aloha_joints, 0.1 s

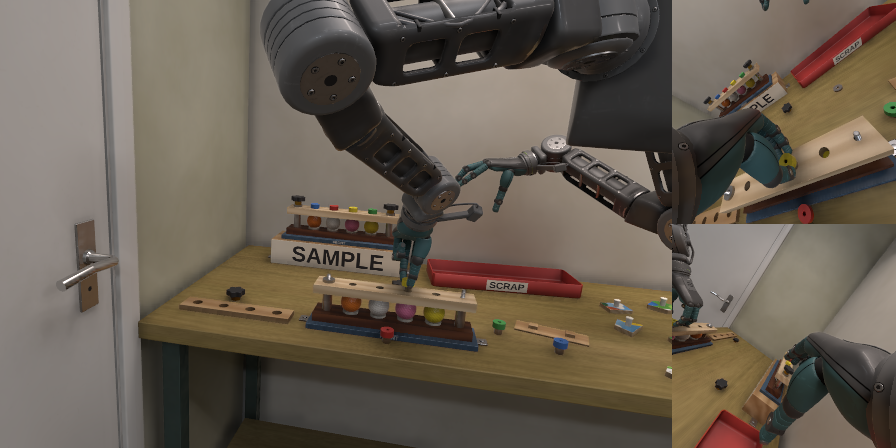R joints -29 2 30 139 72 -74 -54, 355 -261 1097, 38 32 -87, 67 55 50, 96, tips 15 -12 123, 21 106 124, 4 106 125, -13 107 122. L joints 74 60 -124 137 9 -45 61, 307 125 974, 6 5 -100, -65 76 0, 16, tips 16 -31 124, 23 -62 125, 6 -62 125, -11 -43 56. Torso joints 527. Base. Camera -126 874 1263, 63 -75 -22, -76 -65 6
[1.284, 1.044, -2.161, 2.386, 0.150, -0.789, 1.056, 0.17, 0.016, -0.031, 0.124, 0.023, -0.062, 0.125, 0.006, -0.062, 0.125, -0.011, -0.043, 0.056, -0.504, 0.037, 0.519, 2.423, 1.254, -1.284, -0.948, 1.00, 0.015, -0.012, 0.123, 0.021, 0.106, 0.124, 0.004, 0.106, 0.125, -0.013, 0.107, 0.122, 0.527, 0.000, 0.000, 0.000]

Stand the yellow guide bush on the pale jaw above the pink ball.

[1.272, 1.038, -2.159, 2.373, 0.139, -0.784, 1.062, 0.01, 0.016, -0.052, 0.117, 0.022, -0.052, 0.122, 0.006, -0.051, 0.120, -0.011, -0.043, 0.055, -0.503, 0.038, 0.520, 2.422, 1.255, -1.285, -0.948, 1.00, 0.015, -0.012, 0.123, 0.021, 0.106, 0.124, 0.004, 0.106, 0.125, -0.013, 0.107, 0.122, 0.527, 0.000, 0.000, 0.000]
